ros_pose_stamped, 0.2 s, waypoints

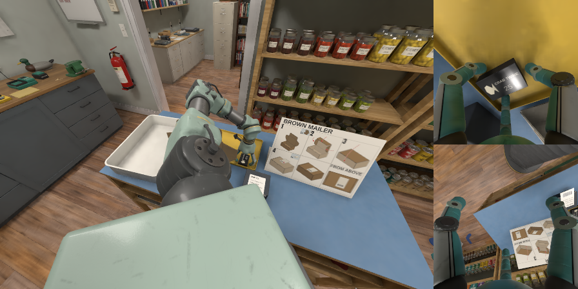R 451 -32 425, 0 0 -100, 0 100 0, 142, tips 0 -82 147, 71 41 147, -71 41 147. L 340 534 20, 0 0 -100, 60 80 0, 77, tips 0 46 147, 40 -23 147, -40 -24 147. Base. Head 75 47. Camera 47 80 699, 18 66 -73, 96 -27 0
right_pose: {position: {x: 0.4514, y: -0.0320, z: 0.4247}, orientation: {x: -0.001, y: -1.000, z: 0.000, w: 0.001}}
right_gripper: {position: 0.1421}
right_thumb: {thumb_x: 0.0000, thumb_y: -0.0818, thumb_z: 0.1467}
right_index: {index_x: 0.0707, index_y: 0.0408, index_z: 0.1467}
right_middle: {middle_x: -0.0707, middle_y: 0.0408, middle_z: 0.1467}
left_pose: {position: {x: 0.3397, y: 0.5341, z: 0.0196}, orientation: {x: 0.316, y: 0.949, z: 0.000, w: 0.002}}
left_gripper: {position: 0.0767}
left_thumb: {thumb_x: 0.0000, thumb_y: 0.0462, thumb_z: 0.1469}
left_index: {index_x: 0.0401, index_y: -0.0228, index_z: 0.1465}
left_middle: {middle_x: -0.0404, middle_y: -0.0236, middle_z: 0.1465}
base: {forward: 0.0000, left: 0.0000, turn_left: 0.000}
head: {pan: 1.301, tilt: 0.820}

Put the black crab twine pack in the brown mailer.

right_pose: {position: {x: 0.4516, y: -0.0319, z: 0.4246}, orientation: {x: -0.002, y: -1.000, z: 0.000, w: 0.001}}
left_pose: {position: {x: 0.3398, y: 0.5343, z: 0.0196}, orientation: {x: 0.316, y: 0.949, z: 0.001, w: 0.002}}
left_gripper: {position: 0.0745}
left_thumb: {thumb_x: 0.0000, thumb_y: 0.0417, thumb_z: 0.1469}
left_index: {index_x: 0.0366, index_y: -0.0209, index_z: 0.1465}
left_middle: {middle_x: -0.0371, middle_y: -0.0217, middle_z: 0.1465}
base: {forward: -0.0001, left: 0.0000, turn_left: 0.000}
